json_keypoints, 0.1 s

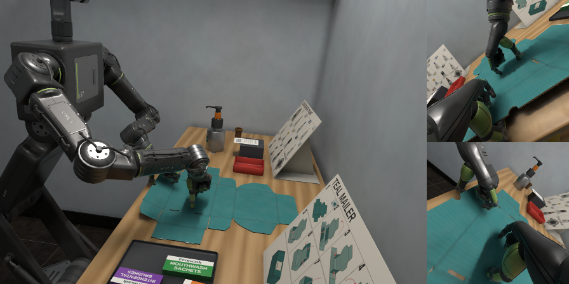R 491 -56 816, 1 0 -100, 0 100 0, 47, tips 10 4 123, 14 89 124, 6 44 75, -10 40 66, -22 39 60. L 372 25 812, 17 -1 -99, -99 1 -17, 29, tips 16 -17 107, 16 -77 108, 6 -44 75, -10 -40 66, -21 -39 59. Base. Camera 634 -1111 1394, -8 94 -32, 99 12 8
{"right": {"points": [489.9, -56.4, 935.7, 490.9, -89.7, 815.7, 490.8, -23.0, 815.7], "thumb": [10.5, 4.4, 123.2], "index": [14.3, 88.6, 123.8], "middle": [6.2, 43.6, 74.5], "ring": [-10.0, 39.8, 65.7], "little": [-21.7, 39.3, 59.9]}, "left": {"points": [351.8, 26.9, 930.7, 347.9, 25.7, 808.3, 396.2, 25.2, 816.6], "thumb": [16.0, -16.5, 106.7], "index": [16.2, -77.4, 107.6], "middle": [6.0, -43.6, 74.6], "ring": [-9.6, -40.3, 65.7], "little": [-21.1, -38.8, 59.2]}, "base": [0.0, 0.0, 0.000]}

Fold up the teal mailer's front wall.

{"right": {"points": [485.5, -60.3, 918.2, 484.7, -85.5, 798.1, 485.0, -33.7, 798.4], "thumb": [14.9, 12.1, 123.3], "index": [12.6, 85.9, 124.5], "middle": [6.9, 43.6, 74.1], "ring": [-10.1, 39.9, 65.5], "little": [-21.2, 39.2, 59.4]}, "left": {"points": [361.4, 27.3, 947.6, 357.8, 26.1, 825.2, 405.7, 25.6, 833.5], "thumb": [16.5, -16.7, 106.3], "index": [16.2, -77.5, 107.1], "middle": [6.5, -43.6, 73.8], "ring": [-9.7, -40.3, 65.8], "little": [-21.1, -38.9, 58.6]}, "base": [0.1, -0.1, 0.000]}
